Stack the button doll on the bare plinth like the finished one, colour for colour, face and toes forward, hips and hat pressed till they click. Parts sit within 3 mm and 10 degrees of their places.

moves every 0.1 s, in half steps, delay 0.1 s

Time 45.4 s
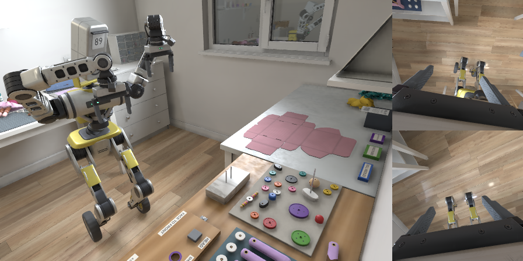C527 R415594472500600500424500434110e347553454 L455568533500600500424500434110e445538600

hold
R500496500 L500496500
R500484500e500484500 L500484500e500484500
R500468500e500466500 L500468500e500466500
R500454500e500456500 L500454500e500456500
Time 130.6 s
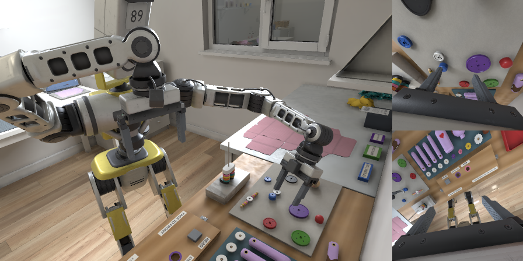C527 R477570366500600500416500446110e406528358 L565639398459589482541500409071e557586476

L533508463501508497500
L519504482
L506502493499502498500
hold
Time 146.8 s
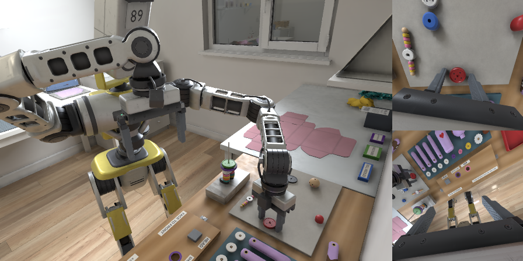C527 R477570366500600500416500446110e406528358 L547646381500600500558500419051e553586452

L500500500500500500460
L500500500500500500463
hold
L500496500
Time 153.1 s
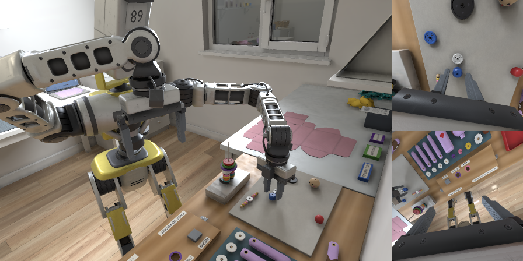C527 R477570366500600500416500446110e406528358 L556643407500600500558500419036e557581478

hold
hold
L500500500500500500463
hold
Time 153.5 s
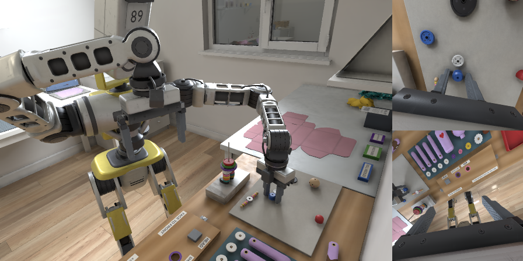C527 R477570366500600500416500446110e406528358 L556646407500600500558500419036e557582478

hold
hold
L500496500
L500478500
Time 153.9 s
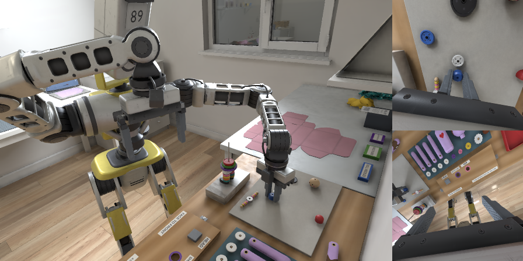C527 R477570366500600500416500446110e406528358 L556646407500600500558500419022e557582478

L498456501
L489430504
L478410511
L467402520
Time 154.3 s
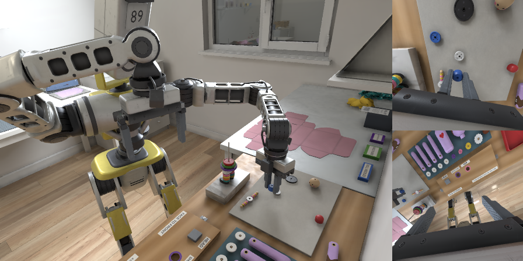C527 R477570366500600500416500446110e406528358 L553631408500600500558500419022e558578480

L458404525
L451408528
L444414533
L437420536
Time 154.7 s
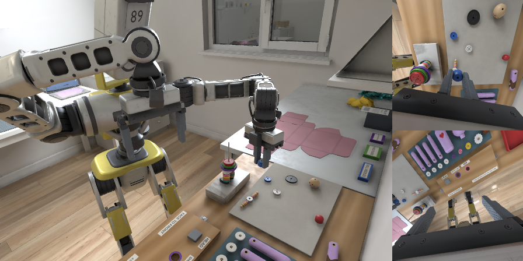C527 R477570366500600500416500446110e406528358 L543611414500600500558499419022e558573483

L431426538e499468507
L426440541e500474504
L427456542e498480501
L441480535
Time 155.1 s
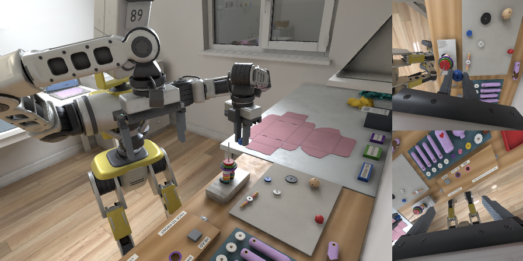C527 R477570366500600500416500446110e406528358 L530599421501600500558499419022e557568484

L460498523
L478504511
L493502503
hold
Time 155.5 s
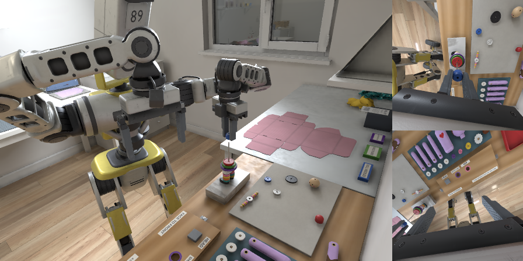C527 R477570366500600500416500446110e406528358 L522598426500600500558500419022e557567484

hold
L497510499
L497522499
L500526500
L500528500
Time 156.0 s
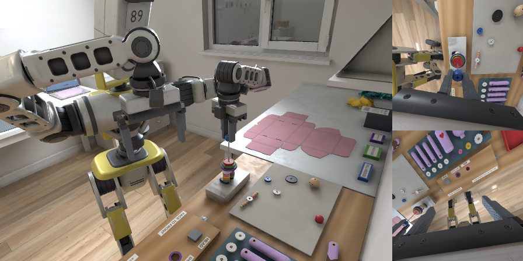C527 R477570366500600500416500446110e406528358 L522600426500600500558500419022e557568484

L500542500
L500556500
L500562500
L500560500
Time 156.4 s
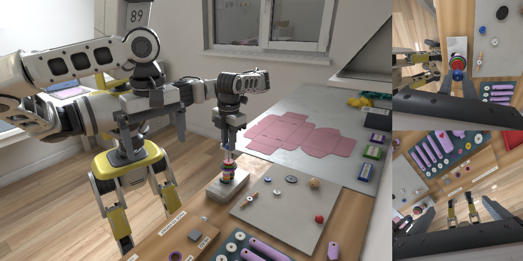C527 R477570366500600500416500446110e406528358 L522609426500600500558500419022e557571486

L500544500
L500526500
L500512500
hold
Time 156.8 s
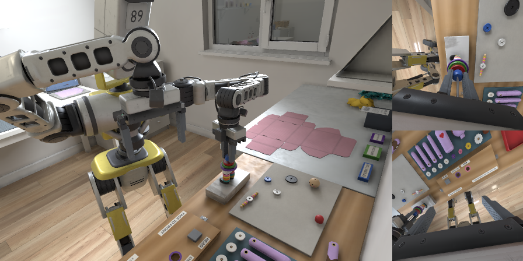C527 R477570366500600500416500446110e406528358 L522619426500600500558500419022e557574488

hold
hold
L500500500500500500510
hold
hold
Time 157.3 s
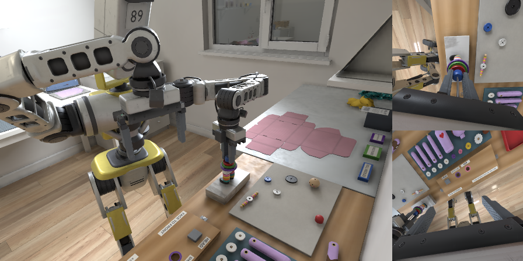C527 R477570366500600500416500446110e406528358 L522619426500600500558500419024e557574488

hold
L506494504
L517486510
L540486518500498500500
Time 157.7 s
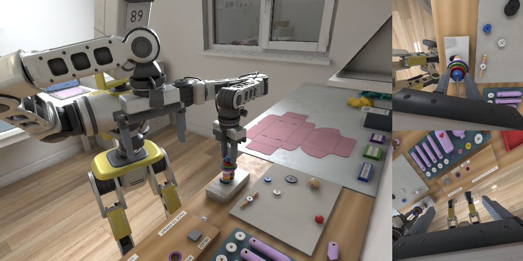C527 R477570366500600500416500446110e406528358 L524618427500600500558500419032e556574490

L571498527500496500500
L584524516500494500503
L574550485500492500500
L550568454500492500500
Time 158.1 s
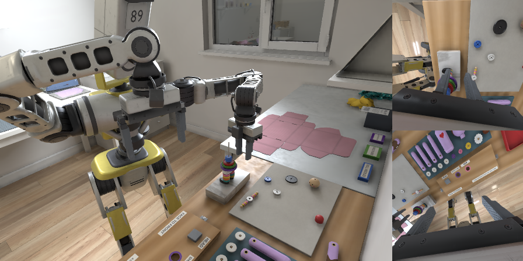C527 R477570367500600500416500446110e406528358 L537621430500600500561500421035e554574499

L524574430500490500500e517516435
L500570420499490498500
L482560417499490498500
L471546428499492498500
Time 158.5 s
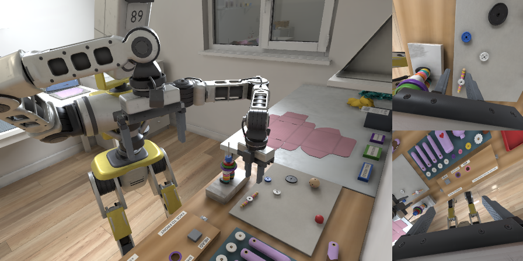C527 R477570366500600500416500446110e406528358 L542635415500600500567501425035e557578488

L472530447
L481516469498498501500
L492506486498498501500
L499500496
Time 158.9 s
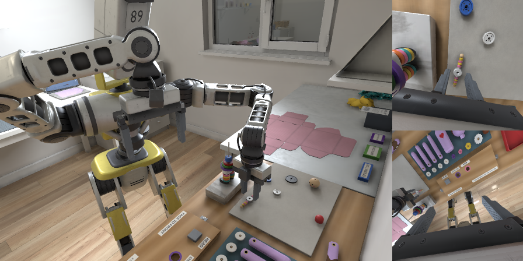C527 R477570366500600500416500446110e406528358 L537641405500600500569500428035e558582475

hold
hold
L500512500
L500524500500498500500
L500524500
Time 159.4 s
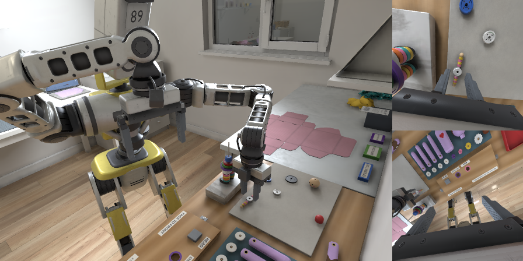C527 R477570366500600500416500446110e406528358 L537643405500600500569500428035e557583474

L500516500
L500508500
hold
hold
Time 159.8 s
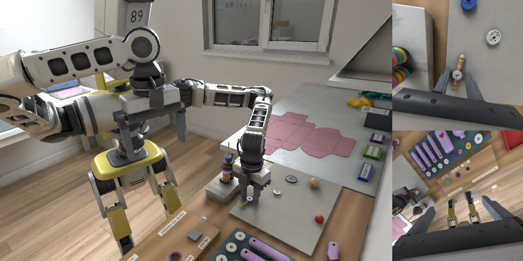C527 R477570366500600500416500446110e406528358 L537646405500600500570500428035e557583474

L500500500500500500465
hold
hold
hold
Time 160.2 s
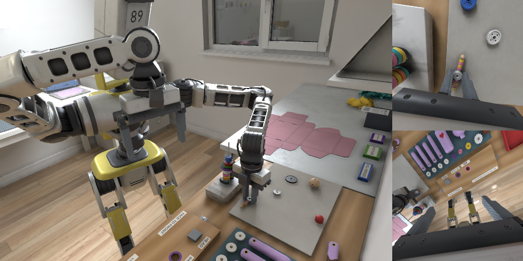C527 R477570366500600500416500446110e406528358 L537646405500600500570500428021e557583474

L498496501
L498480501
L500460500
L500436500500498500500
L497416503500496500500
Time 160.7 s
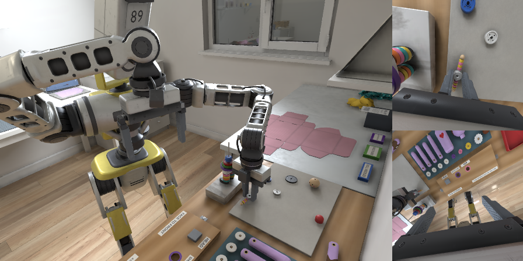C527 R477570366500600500416500446110e406528358 L537642405500600500570500428021e557582474

L493404509500496500500
L491402515502494499500
L485402521503494501500
L479406528501494502500e499464509
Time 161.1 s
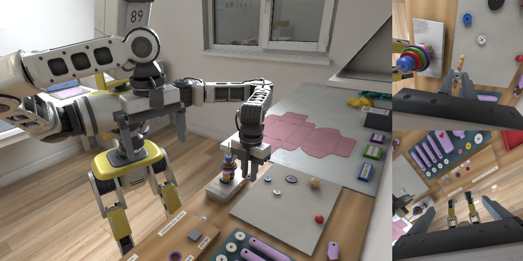C527 R477570366500600500416500446110e406528358 L535619408500600500573500431021e558574475

L474412538500492500500e498460516
L467418546500492500500e499470518
L460436555e498482522
L459458558503496501500e498482527
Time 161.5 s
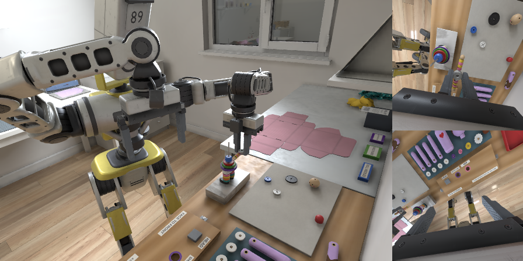C527 R477570366500600500416500446110e406529358 L530602415500600499576499435021e558569478

L467484548
L476502531501498502500
L487508516
hold
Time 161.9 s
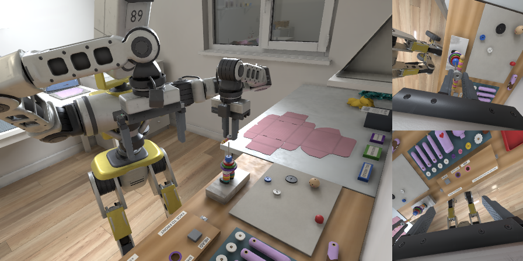C527 R477570366500600500416500446110e406528358 L522598425500600500577500437021e557567484

hold
hold
L500512500
L500524500500498500500
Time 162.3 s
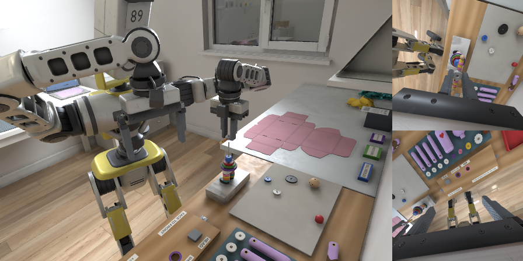C527 R477570366500600500416500446110e406528358 L522598426500600500577500437021e557567484

L502530499
L502534499
L500548500499500498500
L500560500
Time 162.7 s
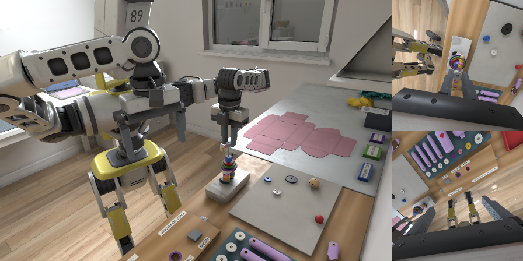C527 R477570366500600500416500446110e406528358 L522607426500600500578500437021e557570486

L500552500
L500534500
L500516500
hold
